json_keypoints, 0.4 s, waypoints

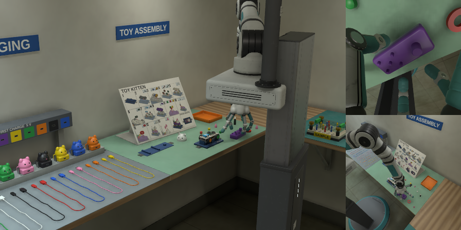R 255 -442 43, 0 0 -100, -99 14 0, 72, tips 0 -43 146, 113 -37 129, 26 36 146, -26 35 146, -111 -36 131. Base. Camera -467 1634 811, 45 -84 -30, -88 -48 0
{"arm": {"points": [255.4, -441.9, 162.9, 300.7, -448.7, 42.9, 209.8, -435.5, 42.9], "thumb": [0.0, -43.5, 146.4], "index": [113.1, -36.7, 128.7], "middle": [26.3, 35.9, 146.2], "ring": [-25.6, 35.4, 146.5], "little": [-110.9, -35.6, 131.2]}, "base": [0.0, 0.0, 0.000]}

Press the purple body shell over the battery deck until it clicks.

{"arm": {"points": [255.8, -441.8, 141.9, 294.7, -447.4, 21.9, 216.7, -436.7, 21.9], "thumb": [0.0, -36.4, 146.4], "index": [112.6, -36.2, 129.2], "middle": [22.5, 30.7, 146.2], "ring": [-20.9, 29.0, 146.5], "little": [-113.3, -36.2, 128.8]}, "base": [0.1, 0.2, 0.000]}
